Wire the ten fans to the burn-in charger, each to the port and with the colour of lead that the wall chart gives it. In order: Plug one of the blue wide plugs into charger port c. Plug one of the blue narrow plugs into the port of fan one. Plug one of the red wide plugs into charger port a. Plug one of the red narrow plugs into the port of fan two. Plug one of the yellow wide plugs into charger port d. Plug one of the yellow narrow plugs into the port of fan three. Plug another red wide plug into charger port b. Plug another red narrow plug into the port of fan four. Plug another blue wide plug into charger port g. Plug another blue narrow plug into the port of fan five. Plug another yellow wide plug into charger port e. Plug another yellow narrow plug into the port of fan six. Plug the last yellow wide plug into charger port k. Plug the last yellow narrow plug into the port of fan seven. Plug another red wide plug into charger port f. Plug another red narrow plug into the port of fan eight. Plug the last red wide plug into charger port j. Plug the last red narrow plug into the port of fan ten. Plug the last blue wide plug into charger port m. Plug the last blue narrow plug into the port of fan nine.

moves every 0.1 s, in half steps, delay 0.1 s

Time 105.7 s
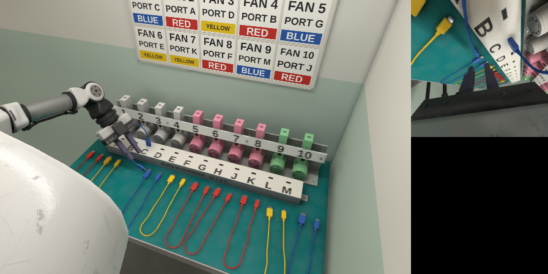C540 R437656413552581472561488578023e374586348

hold
hold
hold
R504514498503500499500
R507532497504502498500
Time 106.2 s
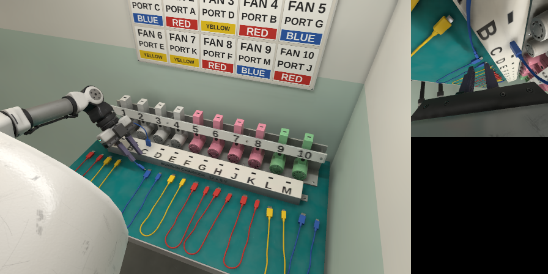C540 R438657413554580472560488579023e374588348

R510550495504502498500
R514554497504502498500
R511544497504500498500
R505526499
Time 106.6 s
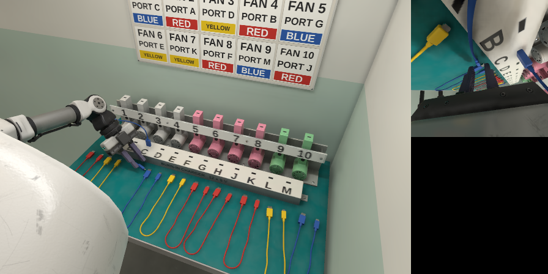C540 R440667412555579473560485578023e374594348

R502510501
hold
hold
hold
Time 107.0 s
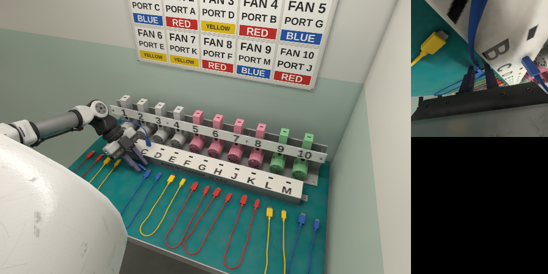C540 R440668412555579474560484578023e374595348

R500506500502500501477
hold
hold
hold
hold
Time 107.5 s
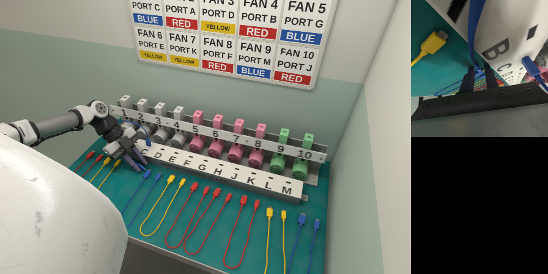C540 R440669412555580474560484578010e374595348

hold
hold
hold
R502486501502500501500
R499464502504498505500
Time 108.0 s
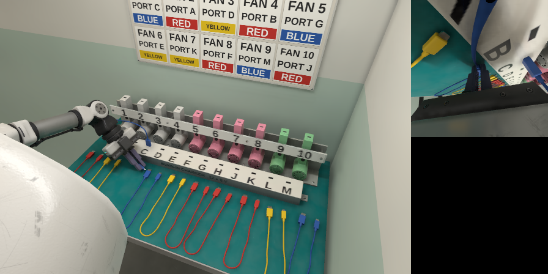C540 R440668412555580474560484578007e374594348

R488430504508494517500e492422490
R473404509513490532500e495382485
R457390516522484549500e505350477
R446388523528478562500e515350472
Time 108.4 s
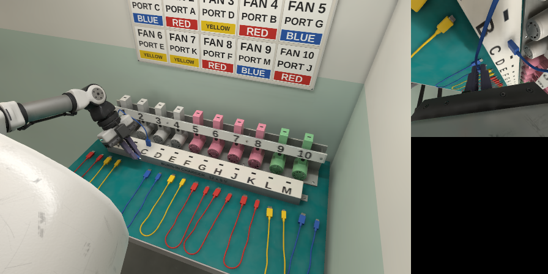C540 R435651414539591486557488581007e373573345

R442388530533476569500e518384474
R442390542534478570500e522426487
R449404565533480569500e534464521
R460418588529480567500e553492556
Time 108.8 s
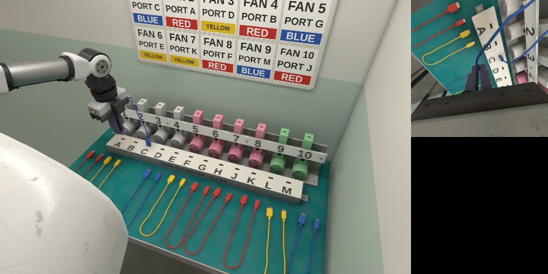C540 R424629422492599511548494587007e378556342

R471430609527482563500e568520581
R478440620522484560500e583532591
R488458624518486551500e602522590
R498476623513490541500e611518582
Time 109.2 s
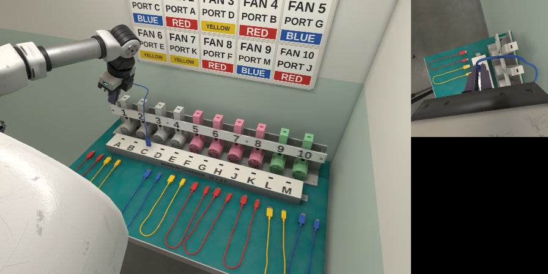C540 R419616445453585523539497592007e394560359

R506500609508494529500
R510522591506498518500
R509542562504500509500
R507552535
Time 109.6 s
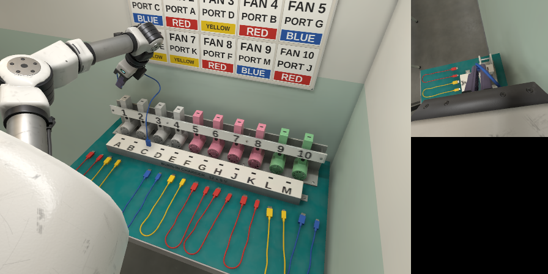C540 R421618464440576525536498593007e411566371

R504546516
R502534508500500500500
R501516503
hold
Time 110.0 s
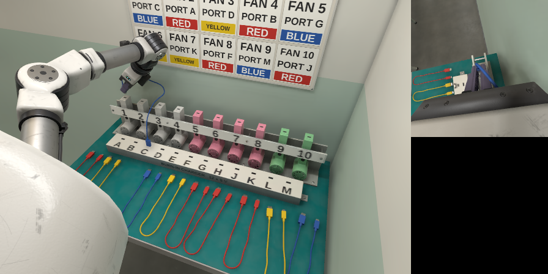C540 R422625466440576525537498593007e414570373

hold
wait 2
R499506502
R499512502
R497514501
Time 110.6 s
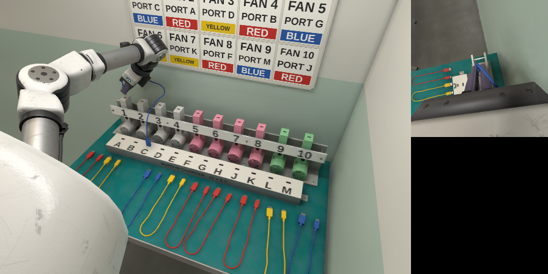C540 R421626466440576525537498593007e414571373

R497514501
R499512502
R500512500
R503510499
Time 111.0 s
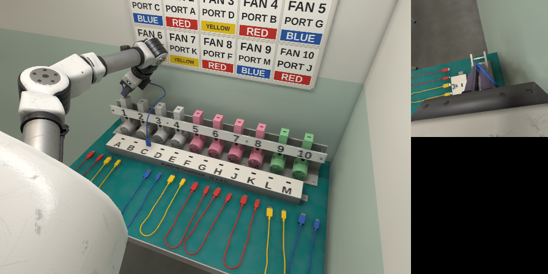C540 R421628466440576525536498593007e414572373

R501512498
R497516501
R495518501
hold
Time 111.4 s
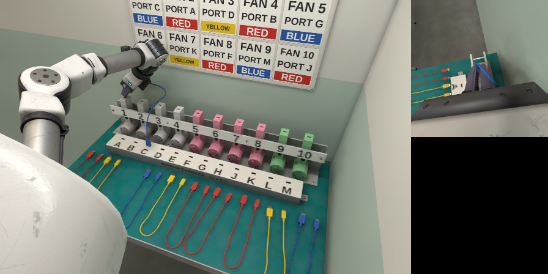C540 R421628466440575526537498593007e414572373

R497520501
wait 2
R500516500
R503512499
hold
R501514498
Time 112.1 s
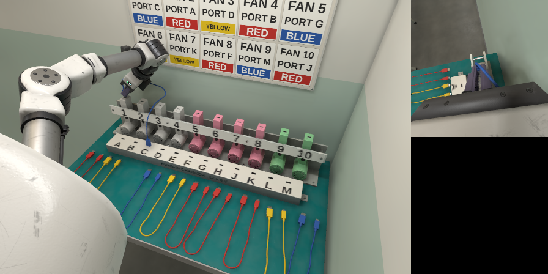C540 R421628466439575526536498593007e414572373

R497514501
R492514502
R492516502
R493518503
R495522501
R497524501
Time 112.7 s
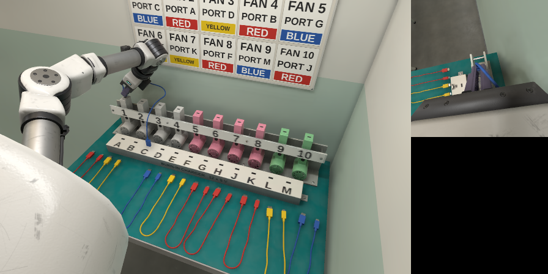C540 R421628466440576525537498593007e414572373

hold
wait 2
R495522501
R495518501
R495510501
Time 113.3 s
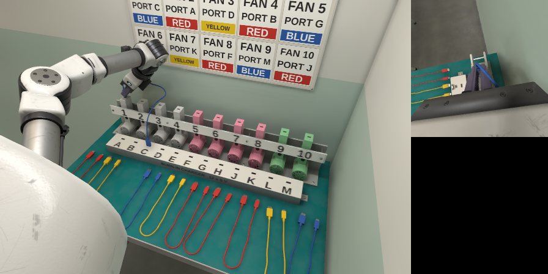C540 R421628466439575526537498593007e414572373

R496502502
R497498501
R497496501
R498496499499498502500
